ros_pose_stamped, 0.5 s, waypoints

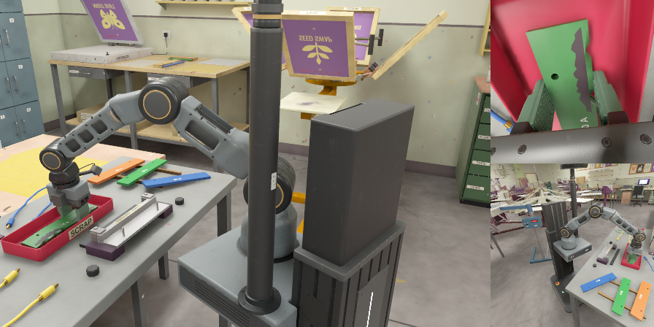R 534 275 19, 4 -10 -99, -91 -41 0, 46. Base. Camera -509 685 586, 64 -67 -37, -72 -69 1
pose: {position: {x: 0.5337, y: 0.2749, z: 0.0189}, orientation: {x: 0.839, y: -0.542, z: 0.047, w: 0.032}}
gripper: {position: 0.0461}
base: {forward: 0.0000, left: 0.0000, turn_left: 0.000}

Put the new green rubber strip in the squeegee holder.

pose: {position: {x: 0.5337, y: 0.2750, z: 0.0278}, orientation: {x: 0.839, y: -0.542, z: 0.045, w: 0.031}}
gripper: {position: 0.0571}
